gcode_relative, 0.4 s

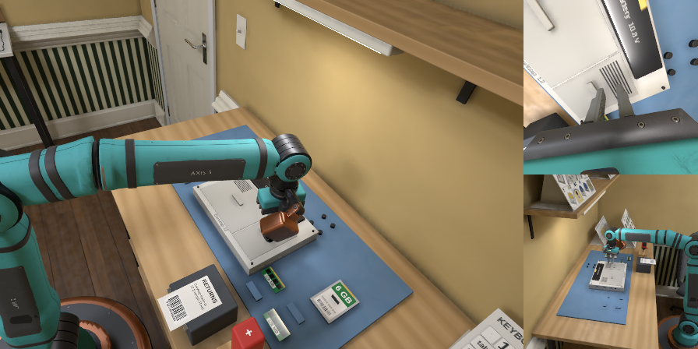R 608 -335 82, 0 0 -100, 86 -50 0, 21. Base. Camera 134 -617 743, 60 44 -67, 65 -75 8

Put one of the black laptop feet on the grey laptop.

G91 G1 X77.6 Y-27.6 Z0.0 A-0.1 B0.3 C-36.0 S20.7
